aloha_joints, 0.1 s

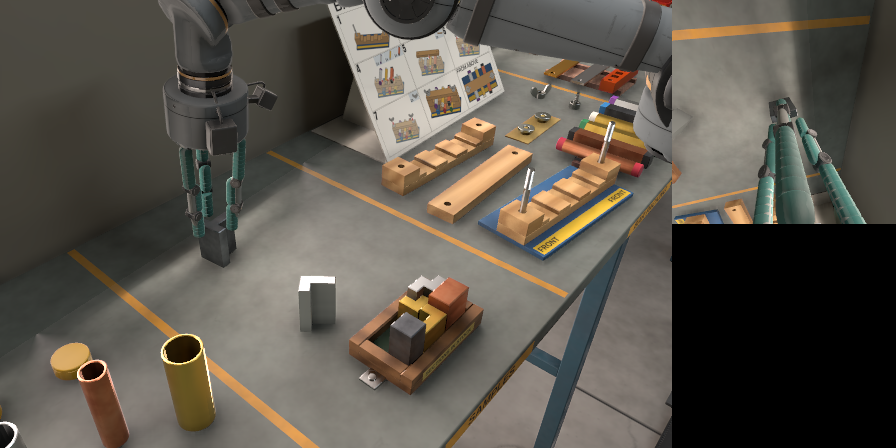R joints 2 -13 71 37 -23 79 -124, 748 103 74, 9 1 -100, 92 39 8, 38. Torso joints 819. Base. Camera 275 632 567, 38 -71 -59, -88 -47 0
[0.031, -0.235, 1.240, 0.646, -0.400, 1.380, -2.156, 0.30, 0.819, 0.000, 0.000, 0.000]

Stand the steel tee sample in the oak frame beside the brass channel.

[0.029, -0.233, 1.246, 0.642, -0.399, 1.376, -2.154, 0.30, 0.819, 0.000, 0.000, 0.000]
